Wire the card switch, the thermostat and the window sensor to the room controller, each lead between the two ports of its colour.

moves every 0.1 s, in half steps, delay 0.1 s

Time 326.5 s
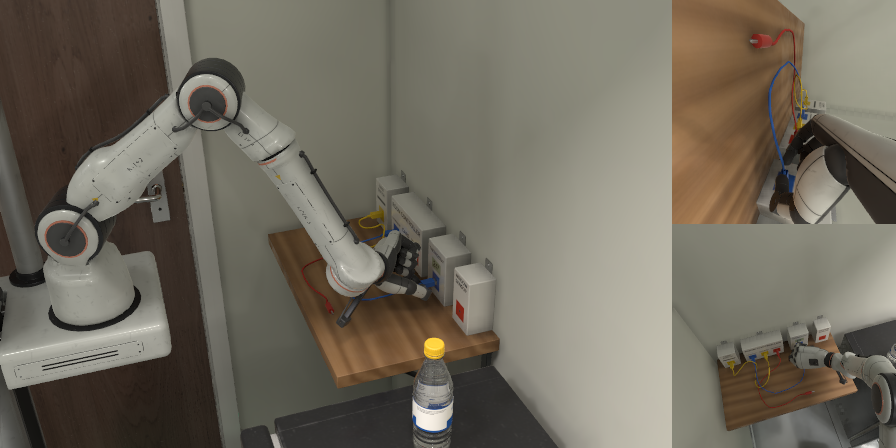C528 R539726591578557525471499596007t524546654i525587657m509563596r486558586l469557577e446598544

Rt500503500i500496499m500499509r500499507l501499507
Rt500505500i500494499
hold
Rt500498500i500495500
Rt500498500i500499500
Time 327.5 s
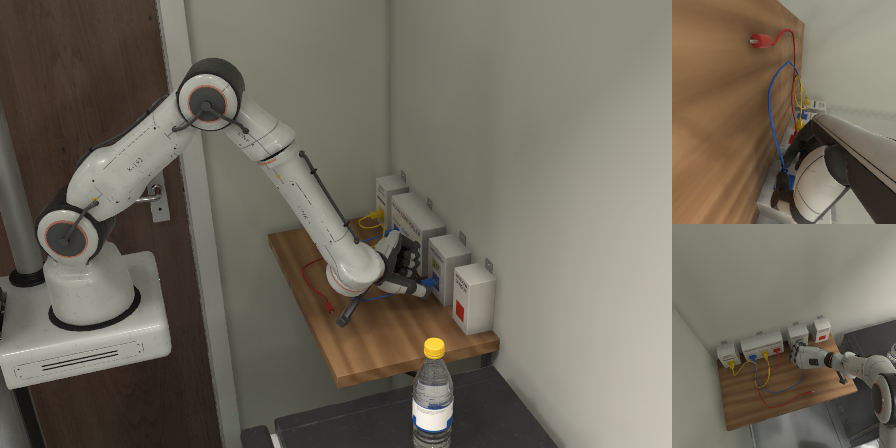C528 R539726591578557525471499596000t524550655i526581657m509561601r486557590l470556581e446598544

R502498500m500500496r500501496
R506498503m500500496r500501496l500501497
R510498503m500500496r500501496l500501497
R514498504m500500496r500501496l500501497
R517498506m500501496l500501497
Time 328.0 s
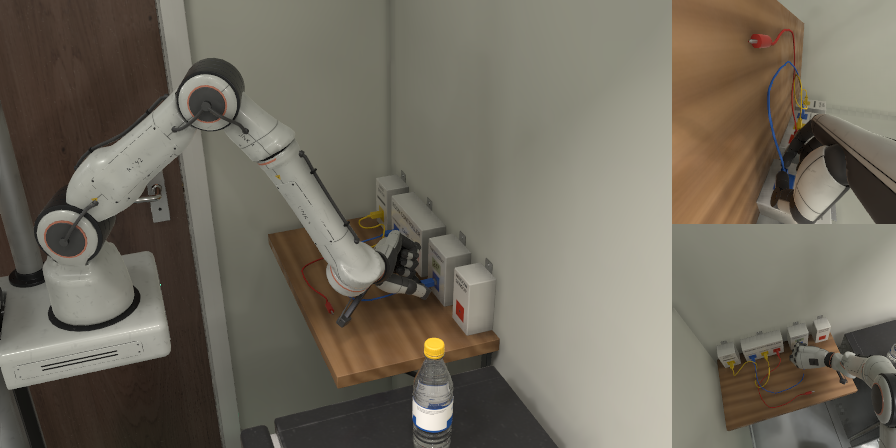C528 R539726591578557525471499596000t525550655i526581657m509561593r486558583l470558575e446598544

R521498506r499502498
R525498507m500502498r499502498
R525498507
R519498506
R521500508
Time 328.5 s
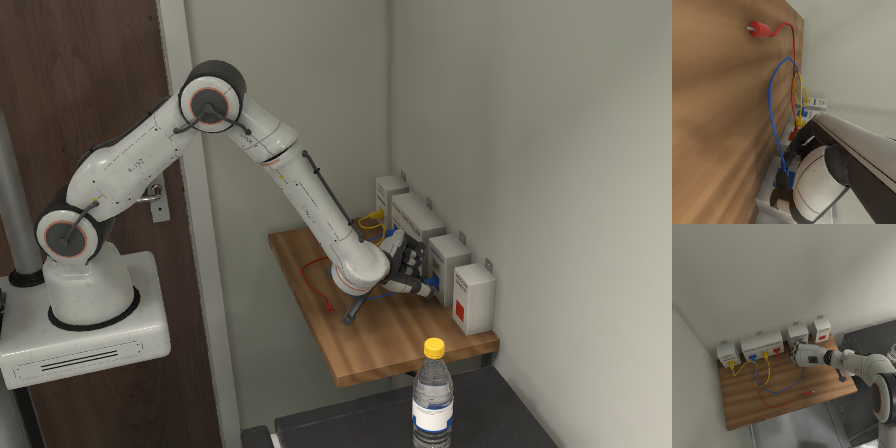C528 R542726591578558525471499596001t526550655i526581657m509563589r486560580l469559573e447599545

R523500509
R523498511
R523496511
R523496509
R524496505500500500500
hold
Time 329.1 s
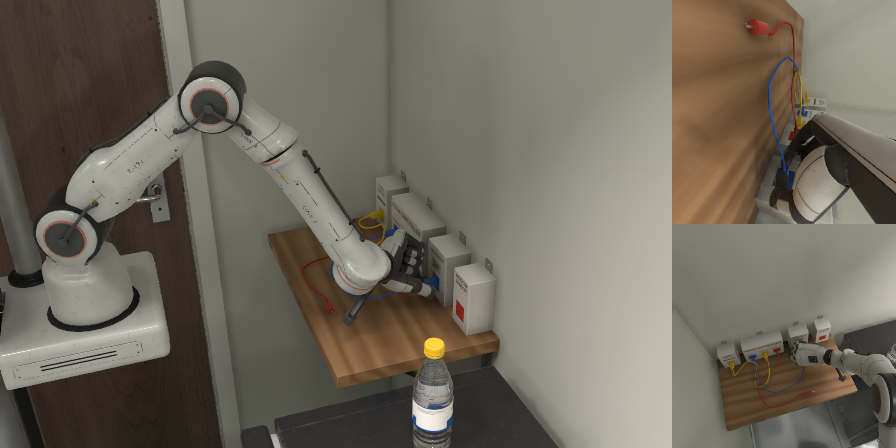C528 R542726591578558525471499596001t526550654i527581656m509564589r486560580l469559573e447599545

hold
R515498506
R508498503
R500500502
R494500501
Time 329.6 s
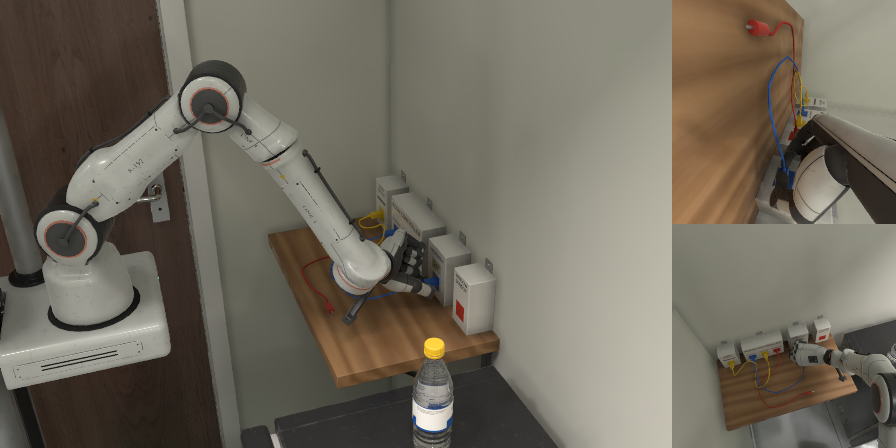C528 R542726591578558525471499596001t526550655i527581657m509564589r486560580l469559573e447599545

R494500501
hold
hold
R498498500500500500500t502519491i503482490
R500496498t500499500i500499500
R502494498i500501500
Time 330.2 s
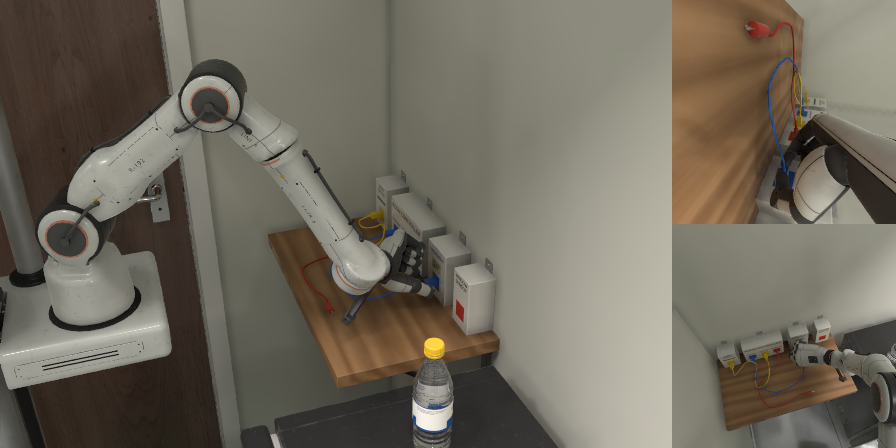C528 R542726591578558525471499596001t526550655i526581657m509564589r486560580l469559573e447599544

R502490498t500498500i500502500
R498482498t500498500i500502500
R491474495t500497500i500502500
R481466494t499493500i499508499m500499506r500500504l500499502
R473464491t499495499m500498510r500498505l501497508
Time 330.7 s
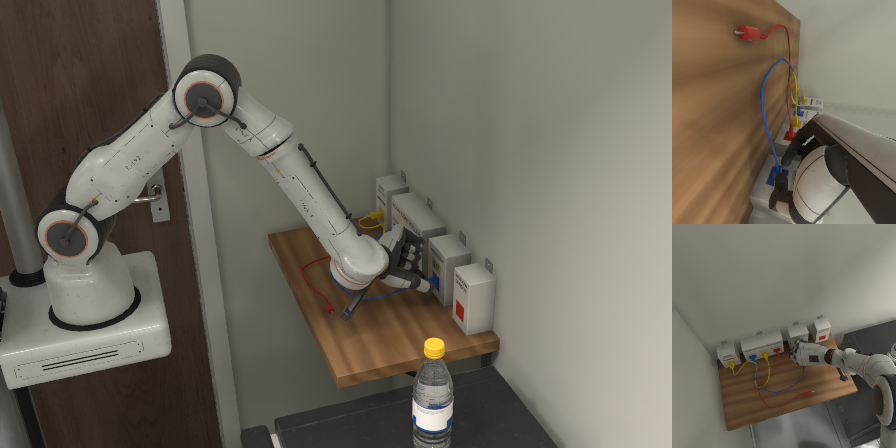C528 R540721590578558524471499596008t526545655i526586657m509563591r486560581l469559573e443595544

R473466491i499504499m500498510r500496506l500499506
R477474493m499500508r500498507l500499503
R484486496m499501506r500500506l501500502
Rt500501500m500500503r500501505l501500502
R498498500m500500502r500500503l501500502
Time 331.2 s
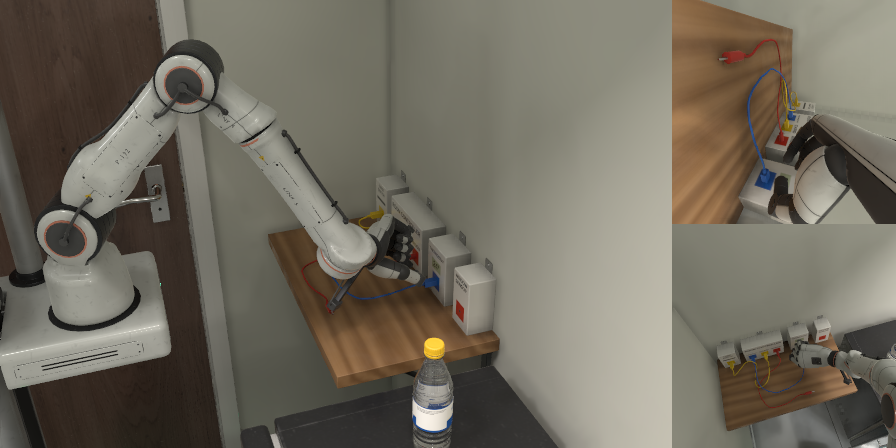C528 R536716589578558524471499596013t525542654i525591656m509562604r486557591l469557581e438590543

Rr500500502l500500502
R498498500500502500500l500500502
R492498499500506498500r500500501l500500502
R486498500500512498500
R478496500498520498500l501499501
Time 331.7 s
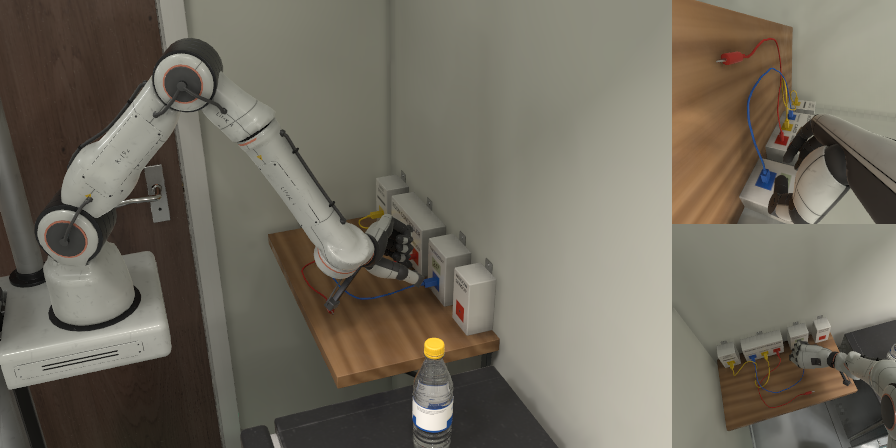C528 R535715589579557521476499597012t525543654i525591656m509561605r486557594l469556584e437589544

R472498499498528496500l501499501
R466496500498532496500
R464498500496534496500
R462498500496536496500
R462498500496536496500
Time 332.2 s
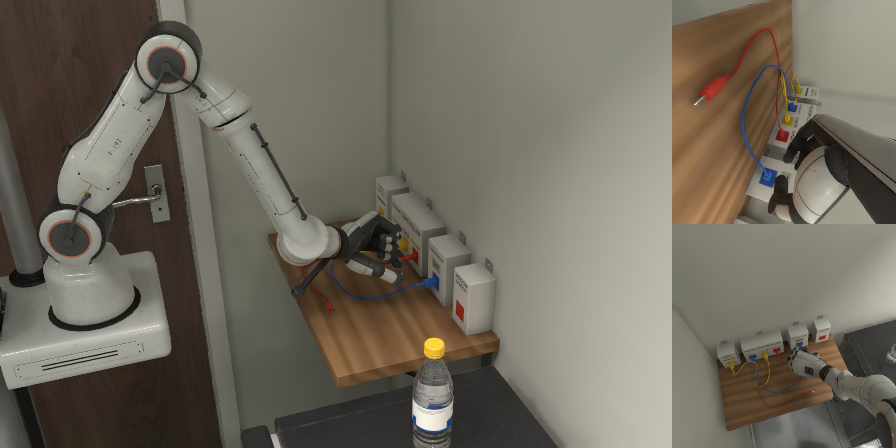C528 R527715587584555495505501600012t525543654i525591656m509561605r486557594l470555585e428582551

R462498500497536494500
R464498500497536494500
R464498500496538496500
R464496500496538496500
R464496500497536494500
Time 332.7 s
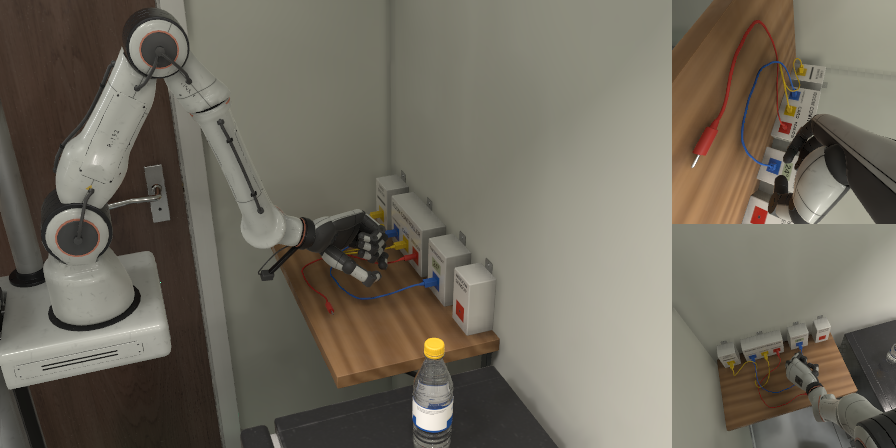C528 R517714585579551465539503592012t525543654i525591656m509561605r486557594l470555585e421580562

R466498500497536494500
R466498500496536496500
R466496500496538496500
R466496500497538494500
R466498500497536494500
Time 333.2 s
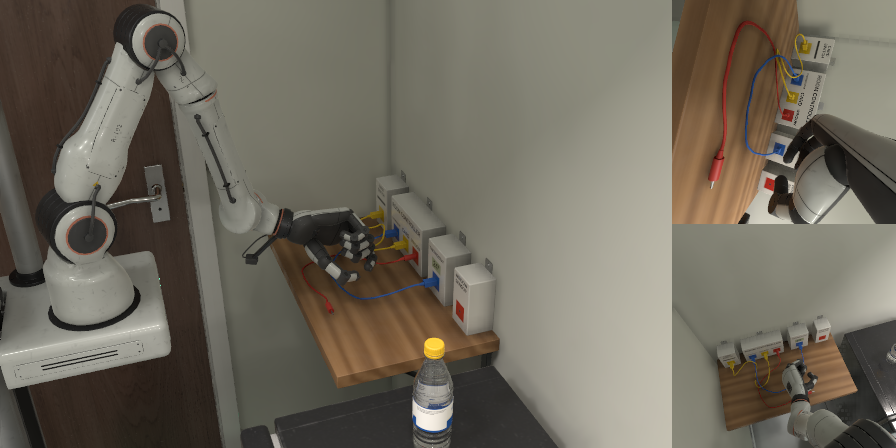C528 R507714583564547439567503574012t525543654i525591656m509561605r486557594l470555585e417581574

R466500500496536496500
R468498498496538496500
R468500498494538495500
R466504500494536495500
R464512500496532496500
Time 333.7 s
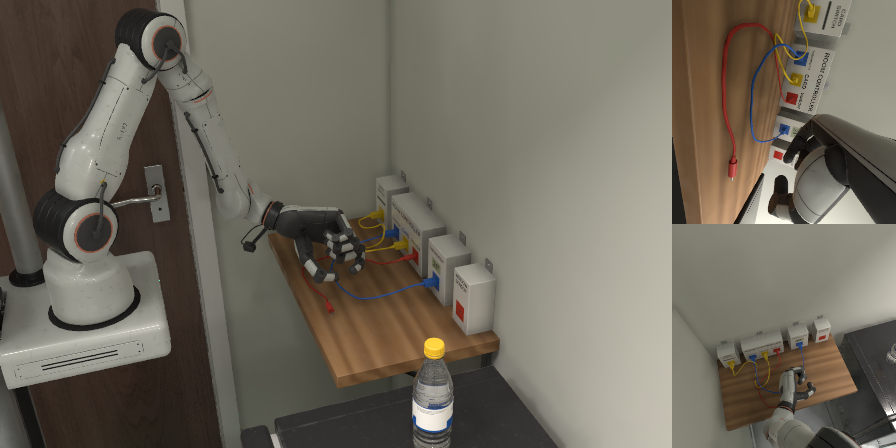C528 R496714582542542420588501547012t525543654i525591656m509561605r486557594l470555585e415586585

R466520500496526496500
R474522499496518498500
R482520498498512498500
R490512499
hold
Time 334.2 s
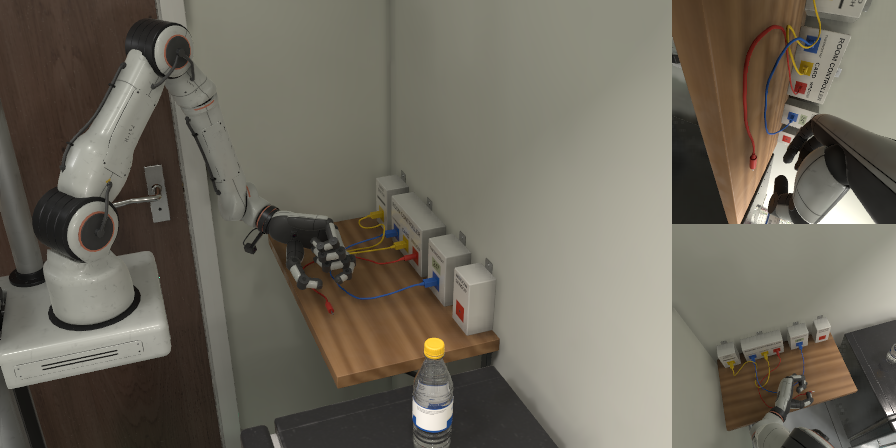C528 R489719581531540414594500533012t525543654i525591656m509561605r486557594l470555585e416592593

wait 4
R500498496
hold
hold
hold
R500510496500504500500
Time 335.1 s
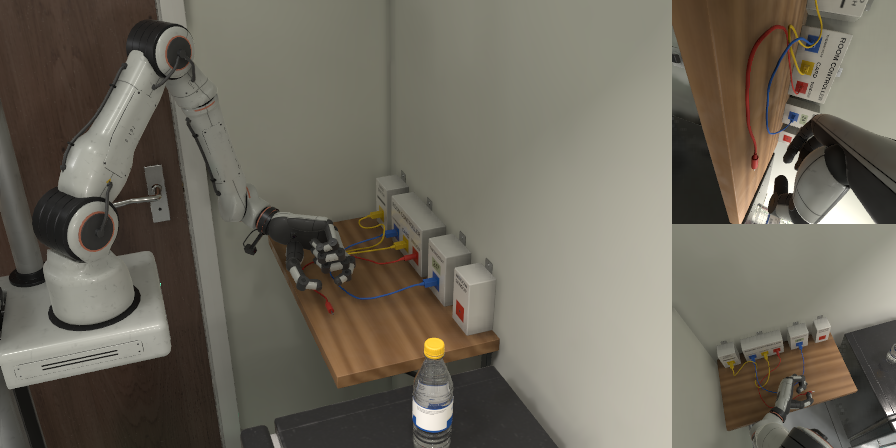C528 R490719581531540414594500533012t525543654i525591656m509561605r486557594l470555585e416592593

R501522494500506500500
R501534492500506500500
R499540492500506500500
R499540492500506500500
R501534494
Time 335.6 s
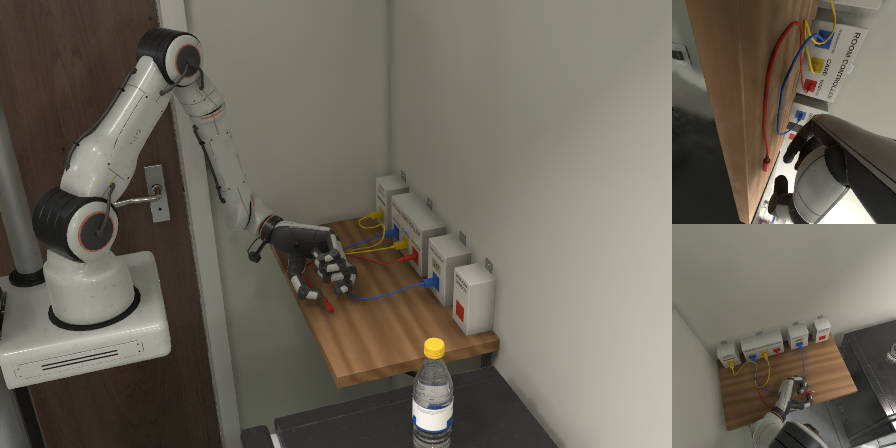C528 R490727580526540412596500528012t525543654i525591656m509561605r486557594l470555585e421599599

R500524496
R498514498
R498506498
hold
hold
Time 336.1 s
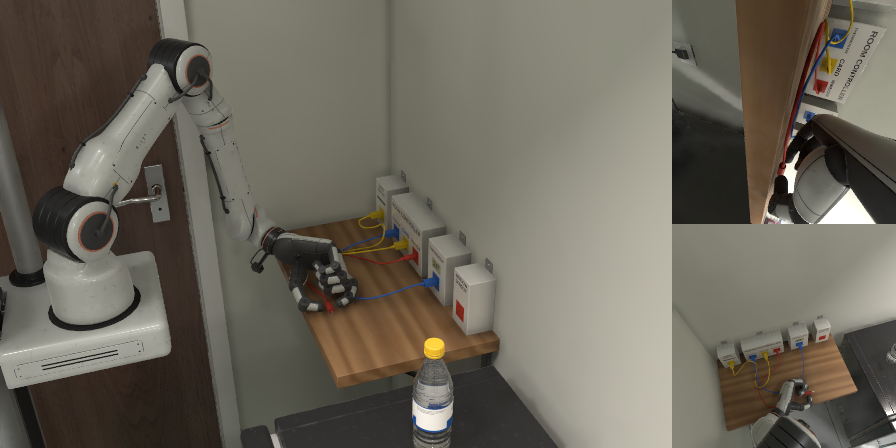C528 R490732579525540412596500527012t525543654i525591656m509561605r486557594l470555585e423603600

R498502498t499502500i500497500
R498504498t499504500i500495500
Rt500504500
R500500498i501495500
Rt501503500i501495500
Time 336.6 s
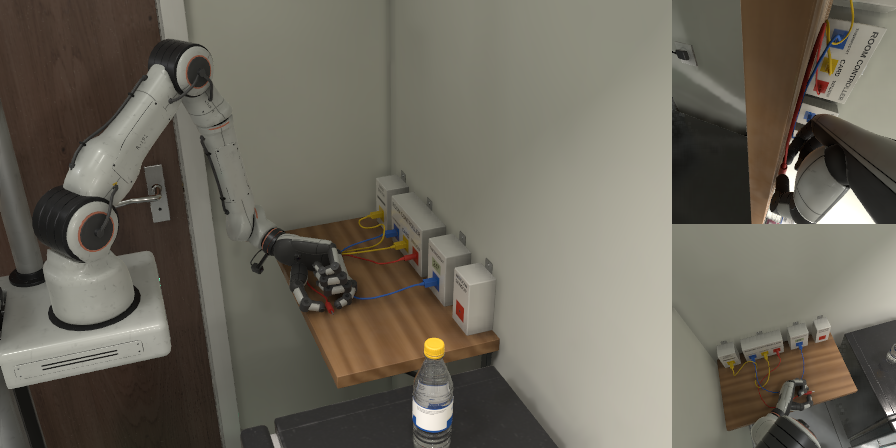C528 R490733580525540412596500528006t523546654i525586657m509561605r486557594l470555585e423603601

Ri501495500
Rt501503500i501494499
Rt501503500i501494499
Rt500504500i500494499
Rt500504500i500494500
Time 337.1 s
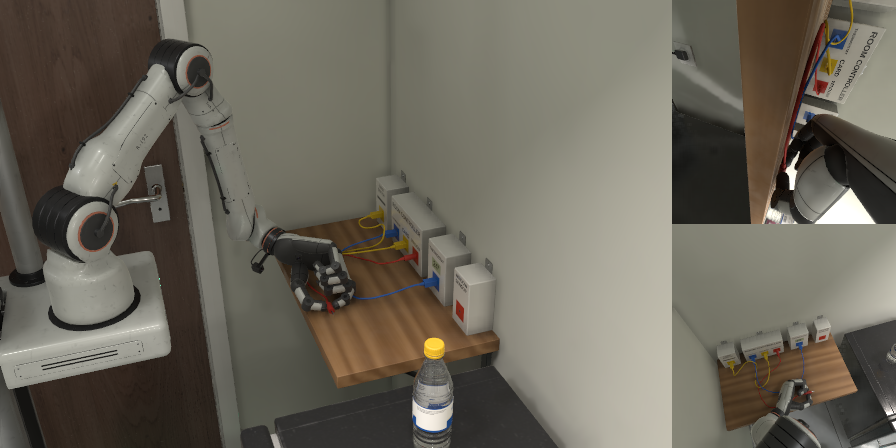C528 R490732580525540412596500528000t524550655i526581657m509561605r486557594l470555585e423603601

Rt501501499i501498499
Rt501504497i501495496m500500497r500501497l500500497
Rt502507496i502492495m500500495r500500496l501501496
Ri501491495r500500496
R498498498t501508497m500500495r500500496l501501496
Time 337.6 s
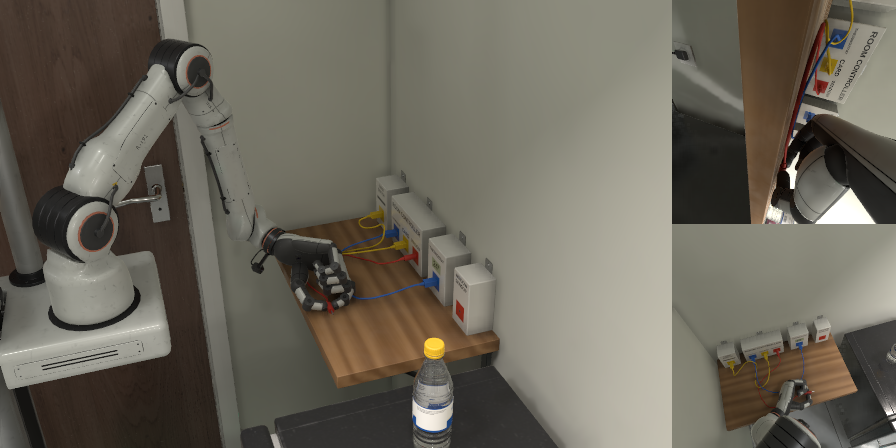C528 R490732580525540412596500528000t524551654i526580656m509562600r486557590l470556581e423603601

R498494496m500500496r500500496
R500488496500498500500t501506498i501493497m500500496r500501496l501501497
R503478494500490500500t501504499i501496499m500500496r500501496l500501497
R507468493500484500500t501503499m500500496r500501496l500501497
R513460489500476500500m500500496r499501496l500501497
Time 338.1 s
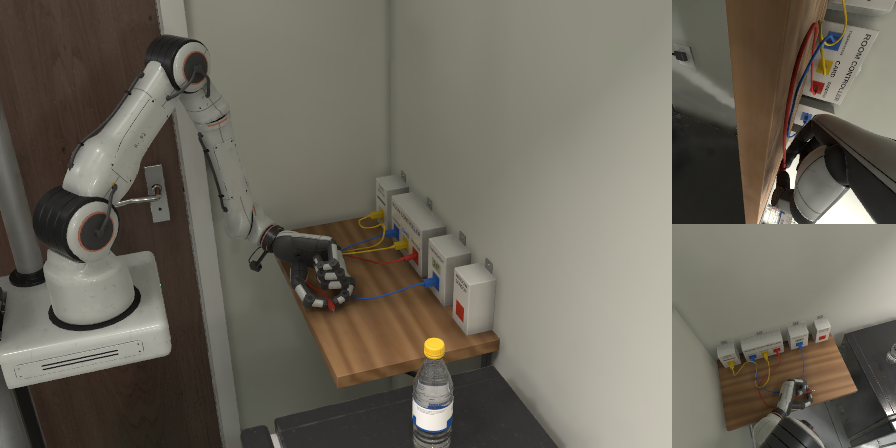C528 R491728579531540414594500534000t524551654i526580657m509562593r486558584l470558575e421598597

R519458488500470500500m500501497l500501497
R526462483500466500500t501505498i501495497m500502498r499502498
R530470481502466500500i501494497m500502498r500502498
R537480478502464500500t501506497i501493496
R541488476500464498500t501507497i501492496r500501499
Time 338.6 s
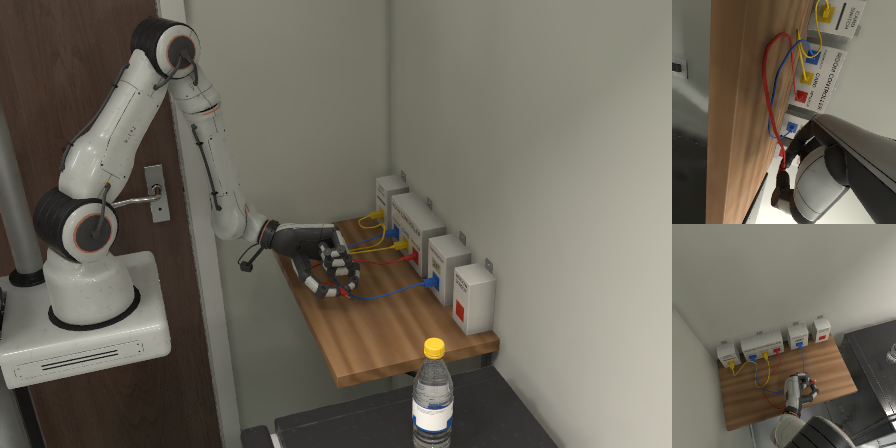C528 R499720577553540425581501558000t524551654i526579657m509564589r486560580l469559573e420589587

R543494475500464498500t501508497
R543494475502464500500
R543494473502462500500t501509497i502491496
R543492473502462500500
R545492475502464500500
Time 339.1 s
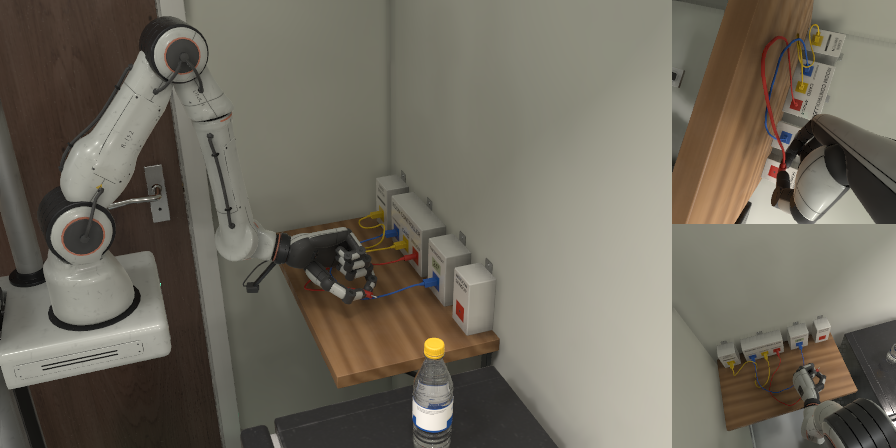C528 R513718572576541450555501584000t524552654i526579657m509564589r486561580l469559572e429586567

R547492475502464500500
R545494475502462500500
R545494473502462500500
R545494473500464500500
R547492473500464500500
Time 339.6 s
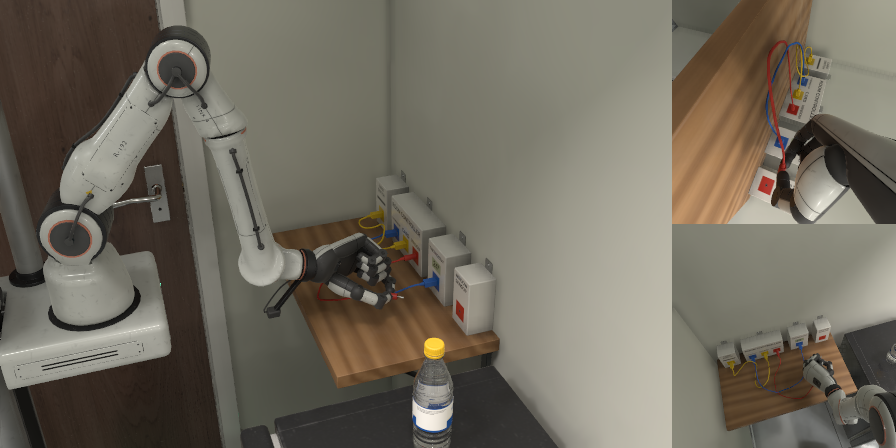C528 R524717568588541475527500596000t524552655i527579657m509564589r486561580l469559572e433586551

R547492473502462500500
R545492473502462500500
R547494473502464500500
R547494473502464500500
R543494475500468500500
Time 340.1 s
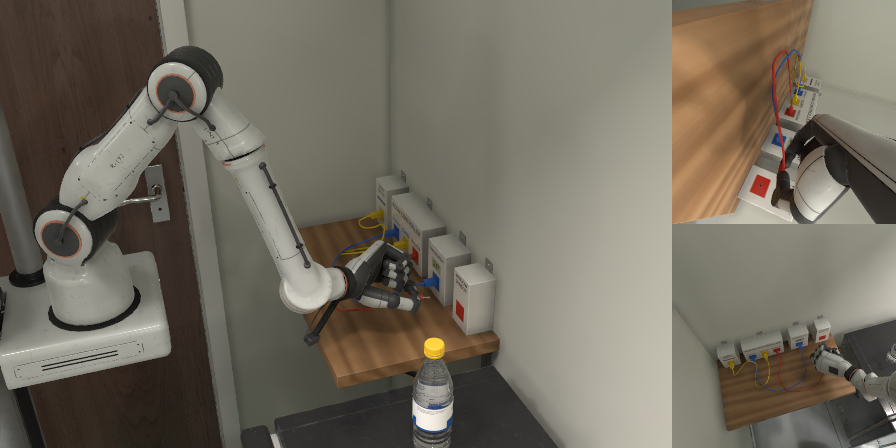C528 R537716564591541507493500600000t524552655i527579657m509564589r486561580l469559572e438590535

R537494478500470500500
R528494485500476502500
R519496490500484502500
R509496495t501507497i501493496
R502498498t501504498i500495498
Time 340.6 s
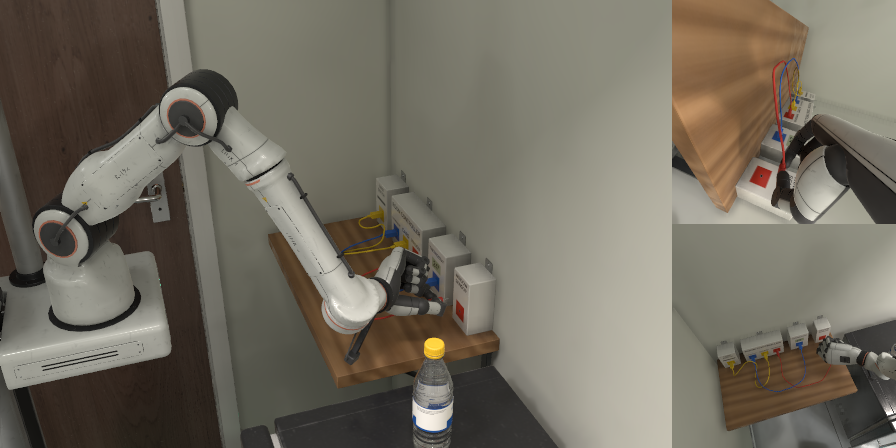C528 R544715560587542527471499596000t524552655i527579657m509564589r486561580l469559572e444598527

Ri500496498
Rt501504498m500500501
hold
Rl500500501
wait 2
R496496502
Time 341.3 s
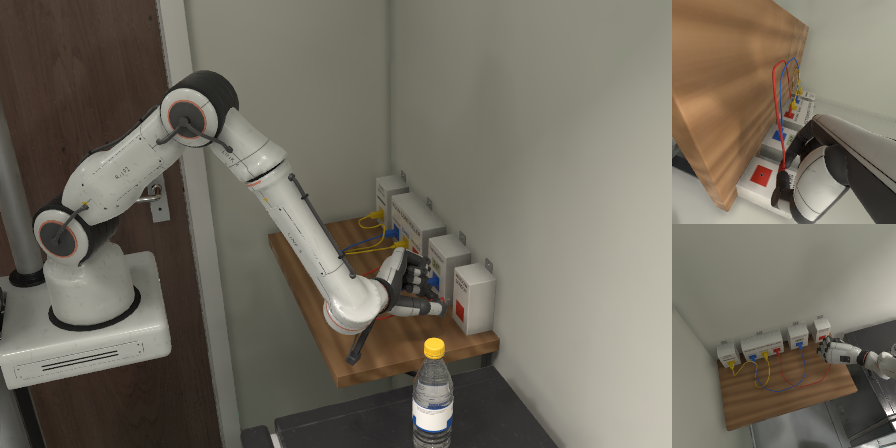C528 R545715560587541526471499596000t524551654i526579657m509564590r486561580l469559573e444598527

hold
hold
hold
R502510502500498500500
R507524505500496502500
R513536508500496504500
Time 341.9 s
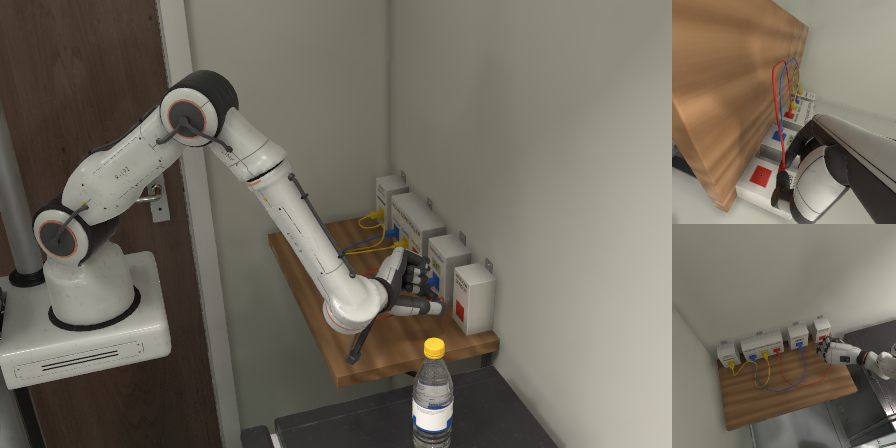C528 R545716561587542527470499595000t524551654i526579657m509564590r486561580l469559573e446600527

R515540508
R513530506498498502500
R512516503498498502500i501495497l501500500
R508504503t500506498i501494497
R504502504t500504499i501496498
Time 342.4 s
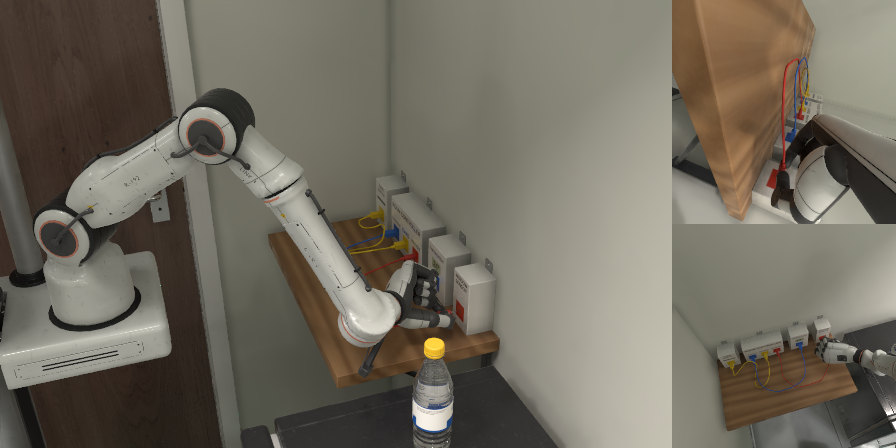C528 R549724562585544529468500595000t524551654i526579657m509564590r486561580l469559573e450606527

hold
hold
Rt501504498
hold
Rt501505498i501495497r500500501
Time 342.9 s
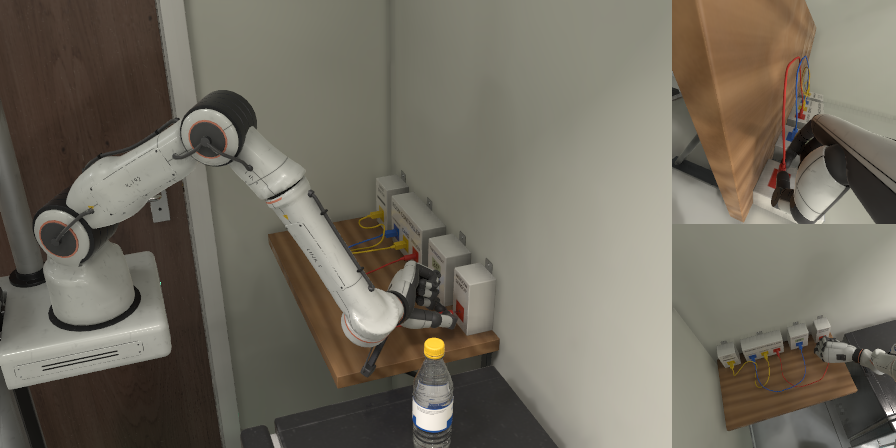C528 R550725563585544529468500595000t524551655i526579657m509564590r486561580l469559573e450606527

R500496498t501507497i501493496
R502496498r500501500
R504498500t501508497i501492496m500500499r499501499
R504498502l500500499
R504498502
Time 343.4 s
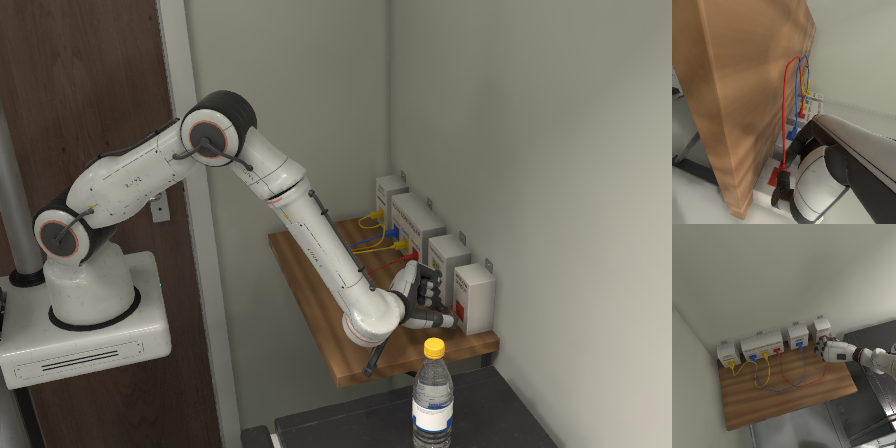C528 R551725563585544529468500595000t524551654i526579657m509564589r486561580l469559573e451607527

R504498502
hold
hold
hold
R500498500t501511495i502489494
R502498500
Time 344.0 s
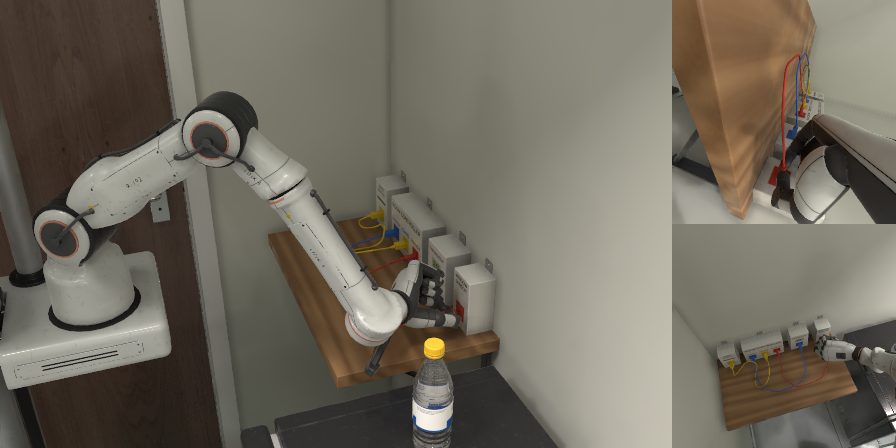C528 R551725563585544529468500595000t524551654i526579657m509564589r485561580l468559572e451607528

R504498502t502513494i503487493
R506498503t502516493i503485492
Rt502518491i503483490
R504498502t503520489i503481488
R504498502t504523488i503478486
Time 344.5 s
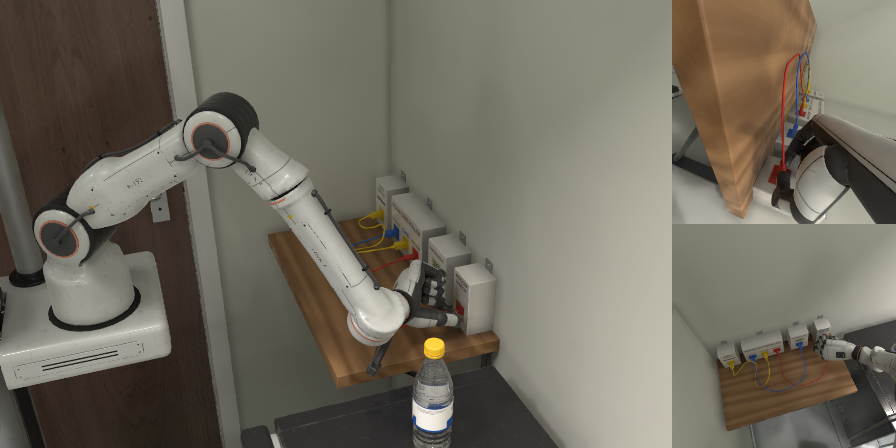C528 R553724563585544529468500595000t524552654i530578657m509564589r485561580l468559572e451607528

R504500504t504525487i501476485
hold
Rt504525486r500500499
hold
hold
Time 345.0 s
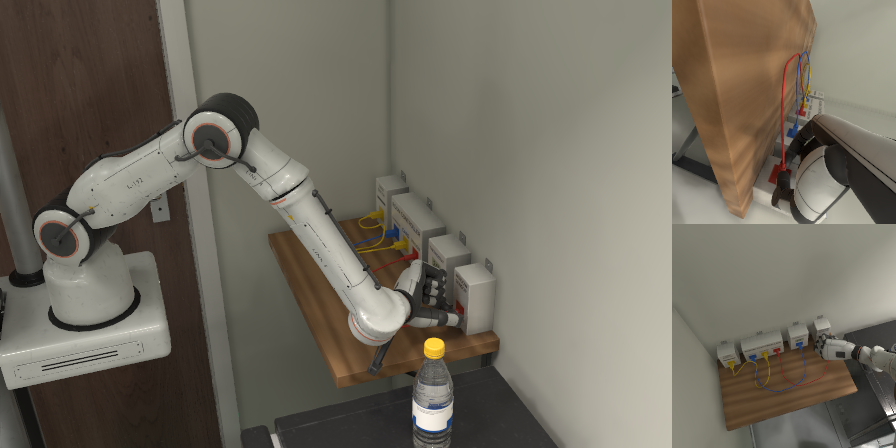C528 R553725563585544529468500595000t524552654i526578657m509564589r485561579l468559572e451608528

R502498498t502513494i502487493
R500500496t500501500i500499500
R494500495500502500500t500499500i500501500
R488502497t500498500i500502500
R484502496500502502500t500498499i500502499
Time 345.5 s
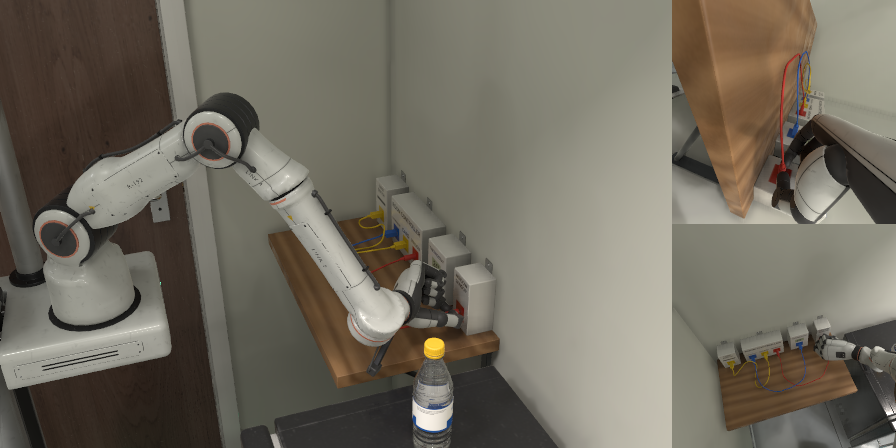C528 R552725563585544528469500595001t523550655i526580658m509564589r485561579l468559572e451608528

R484502496500502502500t500497499i500502499
R484502498500502502500t501496500i500503500
R484502498500502502500t501498500i500503500m500500501r500500501l500500501
Rt501501500i500503500m500499507r500499502l500499502
Ri499502500m500497510r500497509l501497507
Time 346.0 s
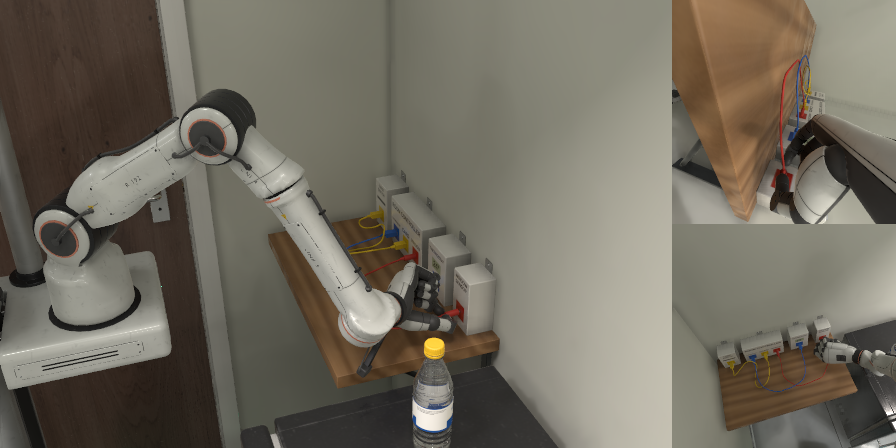C528 R549726562585546526471499596007t524546654i526584657m509564590r486561580l468559573e450606527

Rm500498511r500498506l502496507
R498498502m500500508r501496506l502499507
Rm500500503r500498505l501500505
Ri500499500m500501503
Rt500504501i501495500r500501504l500500503
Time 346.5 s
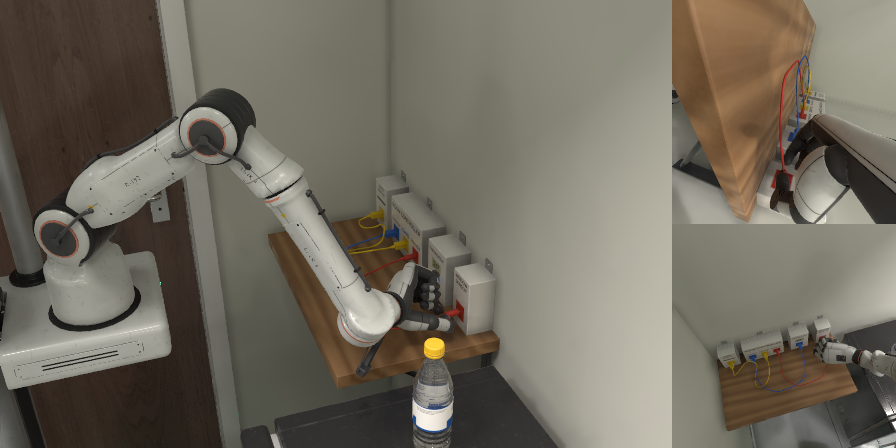C528 R549726562585546526471499596004t524548654i525586657m509561603r486556591l470556583e450606527

R498500500r500501503
Rt500504500i501494499
Rt500504500i500495500
Rt500498500i500495500
Rt501505497i501495497r500500499l501500499
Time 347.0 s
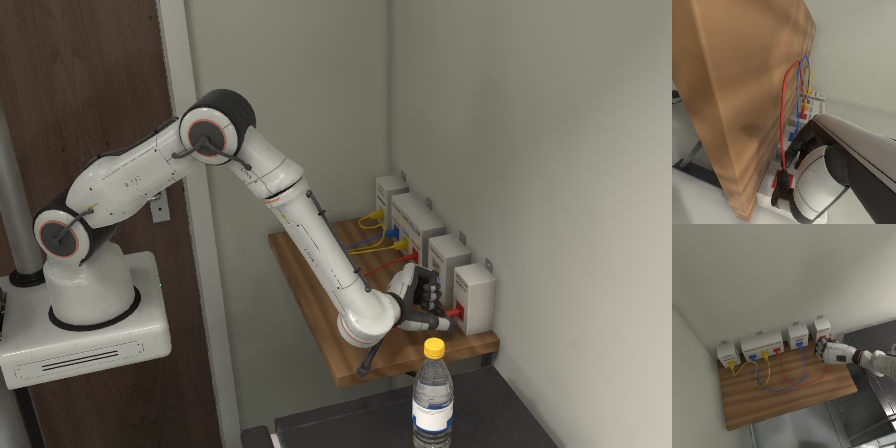C528 R549726562585546527471499596000t524552655i526580658m509562605r486557594l469556585e450606527

Rt503518490i504483489m500500497r500501496l501500497
Rt504530482i506474481m500500495r500500496l501501496
R500498500t505533479i507470477r500500496l501501496
R506498503t505535478i507469476m500500495r500500496l501501496
R510496503m500500496r500500496
